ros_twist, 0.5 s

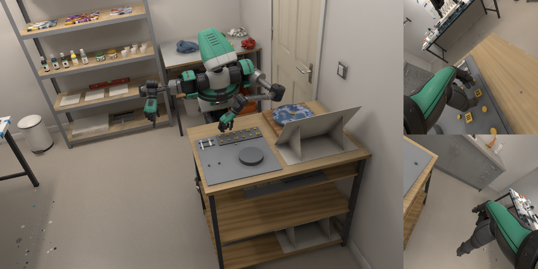R 400 -475 177, -1 0 -100, 94 -35 0, 70, tips 15 -12 123, 16 102 125, 6 44 74, -10 40 66, -22 39 60. L 485 -61 63, -1 1 -100, 2 100 1, 29, tips 15 -25 124, 24 -69 125, 6 -69 125, -10 -40 66, -21 -39 60. Base. Camera 2097 -416 1246, -80 10 -59, 21 97 -12

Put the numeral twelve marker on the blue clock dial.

right_twist: {linear: {x: 0.000, y: 0.000, z: 0.000}, angular: {x: 0.00, y: 0.00, z: 0.00}}
right_gripper: {position: 0.070}
right_thumb: {thumb_x: 0.000, thumb_y: 0.000, thumb_z: 0.000}
right_index: {index_x: 0.000, index_y: 0.000, index_z: 0.000}
right_middle: {middle_x: 0.000, middle_y: 0.000, middle_z: 0.000}
right_ring: {ring_x: 0.000, ring_y: 0.000, ring_z: 0.000}
right_little: {little_x: 0.000, little_y: 0.000, little_z: 0.000}
left_twist: {linear: {x: 0.000, y: 0.001, z: -0.025}, angular: {x: 0.01, y: 0.01, z: -0.01}}
left_gripper: {position: 0.029}
left_thumb: {thumb_x: 0.000, thumb_y: 0.000, thumb_z: 0.000}
left_index: {index_x: 0.000, index_y: 0.000, index_z: 0.000}
left_middle: {middle_x: 0.000, middle_y: 0.000, middle_z: 0.000}
left_ring: {ring_x: 0.000, ring_y: 0.000, ring_z: 0.000}
left_little: {little_x: 0.000, little_y: 0.000, little_z: 0.000}
cmd_vel: {linear: {x: 0.000, y: 0.000}, angular: {z: 0.000}}
